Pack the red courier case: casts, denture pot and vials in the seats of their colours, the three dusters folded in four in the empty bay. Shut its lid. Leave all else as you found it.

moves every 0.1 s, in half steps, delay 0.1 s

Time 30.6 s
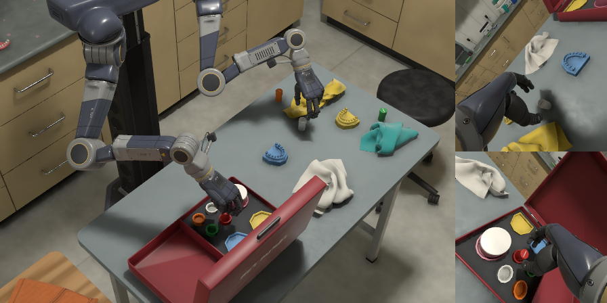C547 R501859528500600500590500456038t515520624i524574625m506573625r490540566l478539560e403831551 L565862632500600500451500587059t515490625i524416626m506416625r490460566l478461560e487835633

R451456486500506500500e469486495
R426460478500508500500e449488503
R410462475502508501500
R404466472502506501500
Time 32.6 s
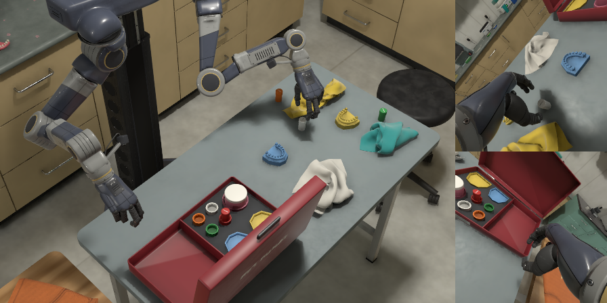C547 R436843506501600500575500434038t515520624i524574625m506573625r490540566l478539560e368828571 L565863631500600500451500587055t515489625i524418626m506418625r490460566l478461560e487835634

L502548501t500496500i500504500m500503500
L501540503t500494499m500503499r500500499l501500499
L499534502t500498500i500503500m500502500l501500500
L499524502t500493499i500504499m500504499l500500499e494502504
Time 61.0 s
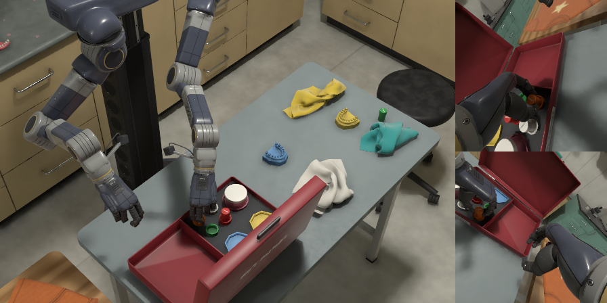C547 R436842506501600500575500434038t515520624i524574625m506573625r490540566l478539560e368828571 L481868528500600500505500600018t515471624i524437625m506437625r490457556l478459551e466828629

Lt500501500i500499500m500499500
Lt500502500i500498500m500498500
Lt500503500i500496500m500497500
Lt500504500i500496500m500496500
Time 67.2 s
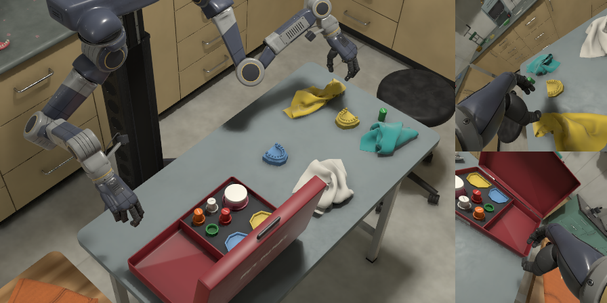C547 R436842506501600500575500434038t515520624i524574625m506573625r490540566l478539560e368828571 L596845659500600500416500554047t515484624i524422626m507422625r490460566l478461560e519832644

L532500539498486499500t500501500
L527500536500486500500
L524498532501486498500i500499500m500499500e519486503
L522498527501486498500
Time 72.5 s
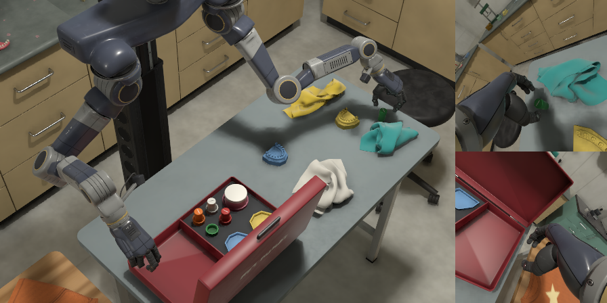C547 R450842472500600500575500434038t515520624i524574625m506573625r490540566l478539560e382828537 L635869644500600500404500528049t515485624i524421626m507421625r490460566l478461560e544830620

L497530501t500496500i500503500m500502500r500500499
L498524504t500501500i500501500r500500501
L498512504t500501500
hold
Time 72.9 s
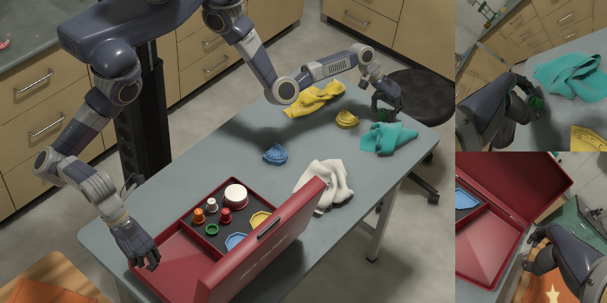C547 R450842472500600500575500434038t515520624i524574625m506573625r490540566l478539560e382828537 L635875644500600500404500528042t515481624i524424626m507423625r490460566l479461559e543831620

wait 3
L499500502t500492500i500509500m500508500
Lt500488500i500513500m500512500
Lt500489500i500514500m500512500
Lt500490500i500507500m500511500
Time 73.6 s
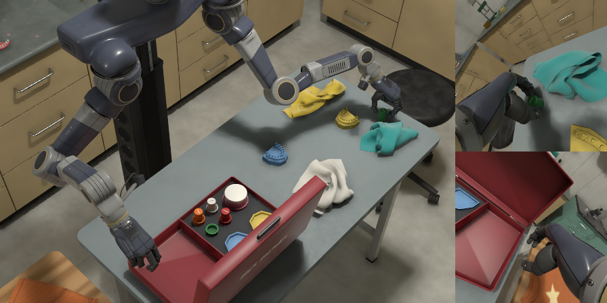C547 R450842472500600500575500434038t515520624i524574625m506573625r490540566l478539560e382828537 L635876644500600500404500528030t515476624i524432626m507431625r490460566l479461560e543832621

Lt500499500i500502499m500505500
Li499505499m500501500
Lt501495498i499507498m500501498r500500499l500500499
Lt501489497i499507498m500503498r500500497l500500497
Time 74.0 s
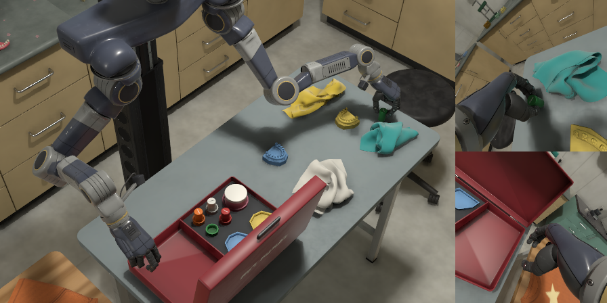C547 R450842472500600500575500434038t515520624i524574625m506573625r490540566l478539560e382828537 L635876644500600500404500528021t514474625i524437626m507438626r490460566l479461560e543832621

Lt502486497i499507498m499504498
Lt502487497r500500497l501500497
Li498508498r500500497
Lr500500497l500500498
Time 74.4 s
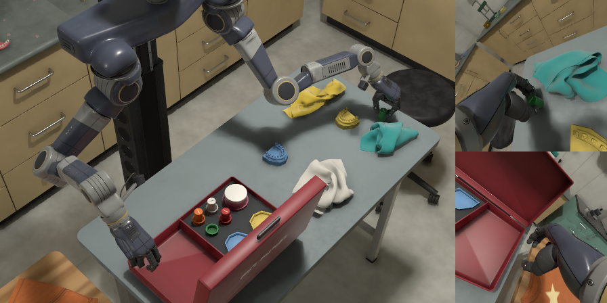C547 R450842472500600500575500434038t515520624i524574625m506573625r490540566l478539560e382828537 L635876644500600500404500528018t514472624i525438626m506439625r490460563l479460557e543832621

Lr500500497l500500498
hold
Lr500499497l500499498
L497490501
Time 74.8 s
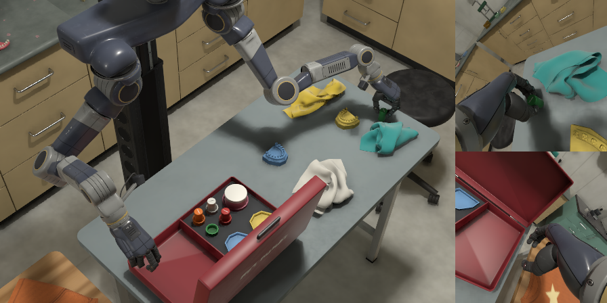C547 R450842472500600500575500434038t515520624i524574625m506573625r490540566l478539560e382828537 L635876644500600500404500528018t514472624i524438626m506439625r490460560l479460554e543832621

L496472503
L496454503r500499498l500499498
L494442504
L493440505
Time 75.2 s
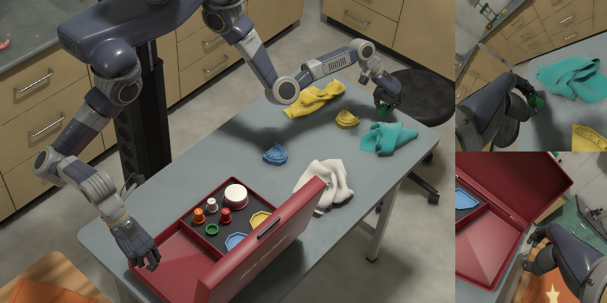C547 R450842472500600500575500434038t515520624i524574625m506573625r490540566l478539560e382828537 L634869644500600500404500528018t514472624i524438626m506439625r490459557l478459552e543831620

L493446505r499498499e513482488
L487458500500504500500
L478474491500510500500
L472482484500516500500
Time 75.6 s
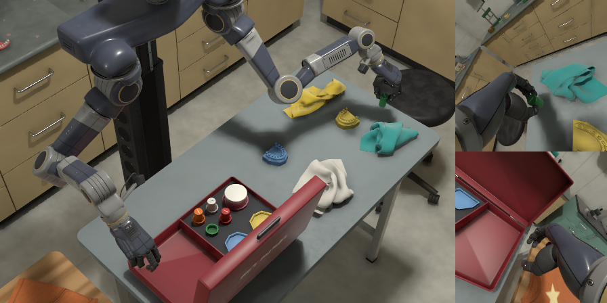C547 R450842472500600500575500434038t515520624i524574625m506573625r490540566l478539560e382828537 L632858644500600500405500530018t514472624i524438626m506439625r490457556l478458551e545828618

L467486477500518500500
L461486471500518500500
L456488467499516502500
L454488463499516502500
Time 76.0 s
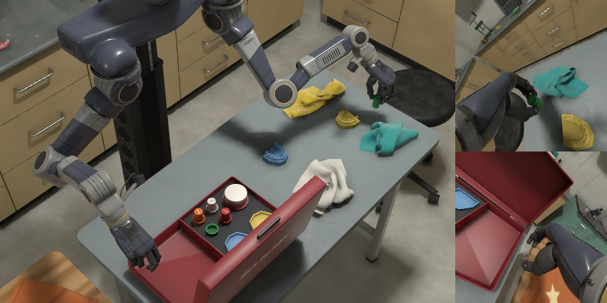C547 R450842472500600500575500434038t515520624i524574625m506573625r490540566l478539560e382828537 L624855638501600500409500542018t514472624i524438626m506439625r490457556l478458551e542830616

L450490461500518500500e469512482
L446490457500518500500
L443490453499516502500
L442490450499516502500
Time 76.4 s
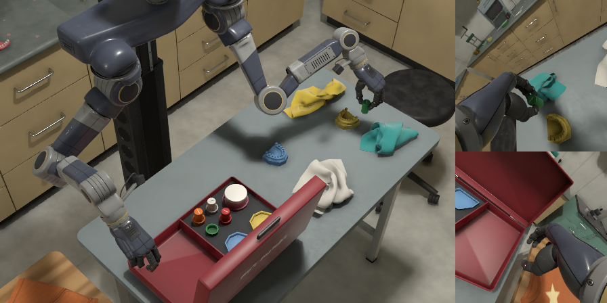C547 R450842472500600500575500434038t515520624i524574625m506573625r490540566l478539560e382828537 L613853628501600500415500553018t514472624i524438626m506439625r490457556l478458551e534833612

L439490449499518502500
L438490446499518502500e453514487
L436492445499516502500e450514488
L434492444499516502500e449516494
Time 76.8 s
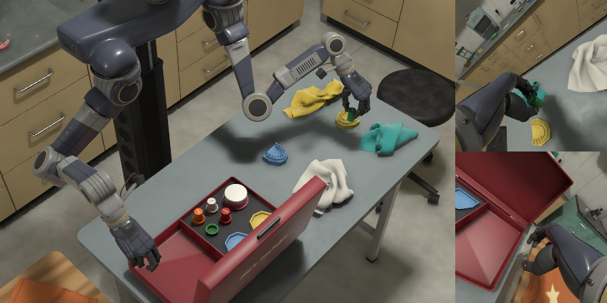C547 R450842472500600500575500434038t515520624i524574625m506573625r490540566l478539560e382828537 L600851616500600500423500564018t514472624i524438626m506439625r490457556l478458551e524837610

L435492442500518500500e449516499
L435492442500518500500e448514501
L434494444499518502500e451514504
L434494444499516502500e453514508
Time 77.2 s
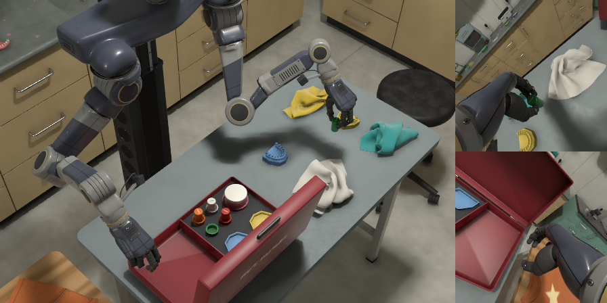C547 R450842472500600500575500434038t515520624i524574625m506573625r490540566l478539560e382828537 L585849603501600501432500574018t514472624i524438626m506439625r490457556l478458551e512841609

L435494442499516502500e455512509
L436496445499518502500e457510510
L438496446499518502500
L439496447500518500500i498509497m501503499
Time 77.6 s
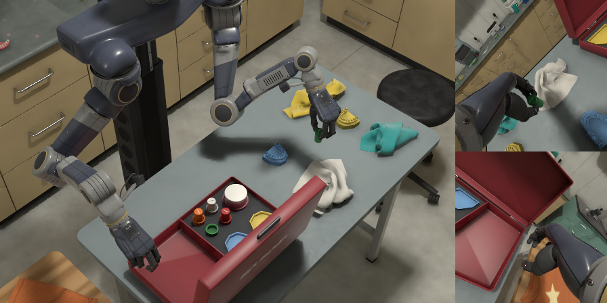C547 R450842472500600500575500434038t515520624i524574625m506573625r490540566l478539560e382828537 L571848590500600500442500582018t514472624i524438626m506439625r490457556l478458551e501844612

L440496450500518500500
L443498453499516502500
L444498451497514501500
L444498451498514499500e471502508
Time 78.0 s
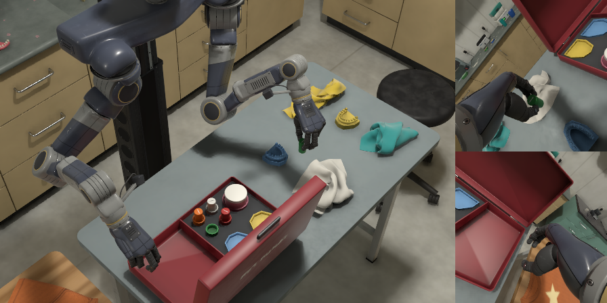C547 R450842472500600500575500434038t515520624i524574625m506573625r490540566l478539560e382828537 L558847578500600500453500588018t514472624i524438626m507439625r490457556l478458551e494846615

L442498450500514500500
L440498450499514502500
L442500450499514502500
L442500450500514500500
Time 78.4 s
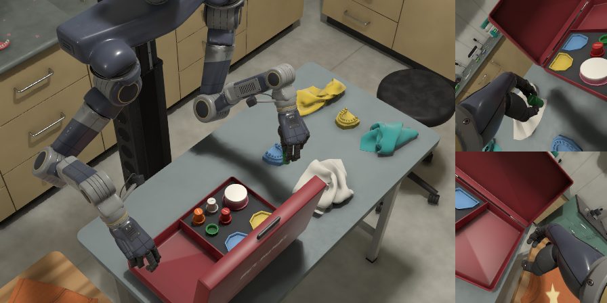C547 R450842472501600500575500434038t515520624i524574625m506573625r490540566l478539560e382828537 L545847567500600500463500593018t514472624i524438626m507439625r490457556l478458551e488847617

L441500448500512500500
L441498448497512501500e478494495
L440498450497514501500
L440498450500514500500
